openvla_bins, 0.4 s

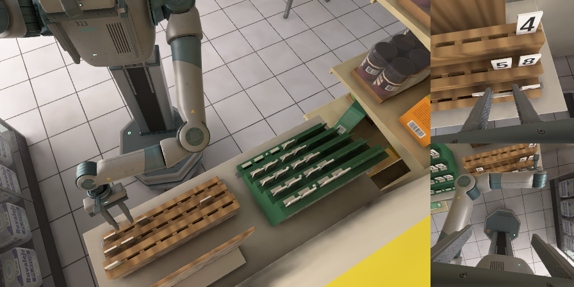R -262 -214 659, -1 43 90, -99 12 -7, 128. L -334 288 1002, 19 73 65, -88 42 -22, 43. Base. Camera 1150, 1 -43 -90

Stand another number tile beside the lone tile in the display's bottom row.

128 128 128 128 128 128 255 185 90 137 128 128 128 65 128 128 128
